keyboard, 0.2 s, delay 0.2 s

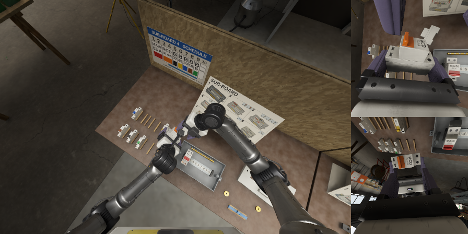R 44 610 167, -56 83 -10, 74 43 -52, 56. L -22 683 155, 11 70 70, 71 44 -55, 90. Base. Head 0 69. Camera 890, 0 93 36, 100 0 0

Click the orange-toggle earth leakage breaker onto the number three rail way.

L> x15
